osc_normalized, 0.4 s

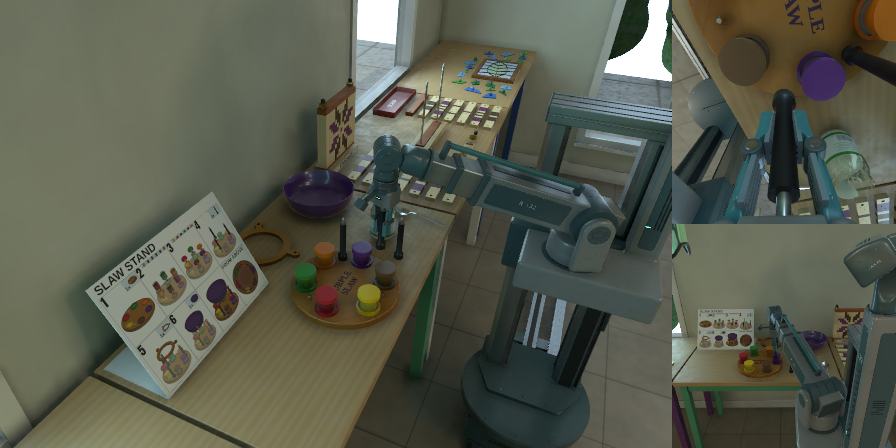R 255 -485 161, 0 -1 -100, -28 -96 1, 16. Base. Camera 1331 -120 971, -74 -35 -58, -43 91 0

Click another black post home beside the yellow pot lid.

[0.462, 0.226, -0.014, -0.010, -0.004, 0.205, 0.84, 0.000, 0.000, 0.000]
